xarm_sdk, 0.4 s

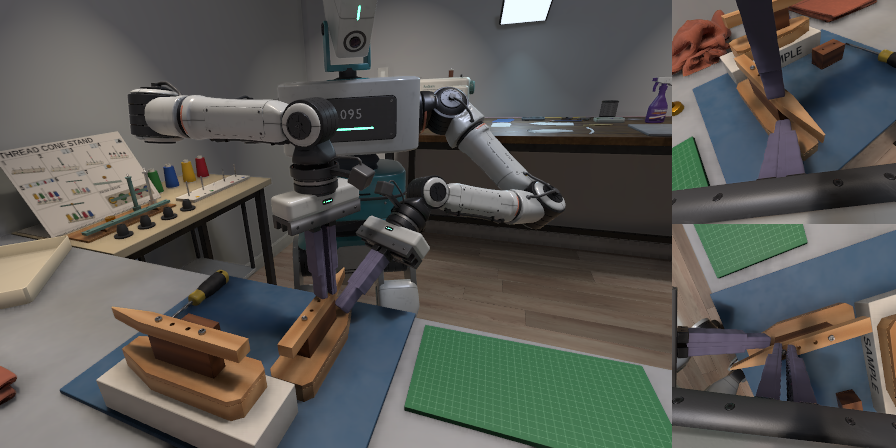R 482 -68 107, 1 1 -100, 64 -77 0, 8. L 455 -38 56, 48 -65 -59, -81 -59 -1, 0. Camera 982 -40 422, -92 -1 -38, 1 100 -6
right.set_servo_cartesian([481.7, -68.3, 107.0, -179.8, -0.6, 39.7])
right.set_gripper_position(52)
left.set_servo_cartesian([455.2, -38.1, 55.6, -179.4, -54.1, -54.2])
left.set_gripper_position(0)

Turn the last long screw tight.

right.set_servo_cartesian([481.9, -69.5, 105.0, -179.7, -0.4, -15.4])
right.set_gripper_position(0)
left.set_servo_cartesian([454.4, -36.1, 40.9, -179.9, -51.9, -53.6])
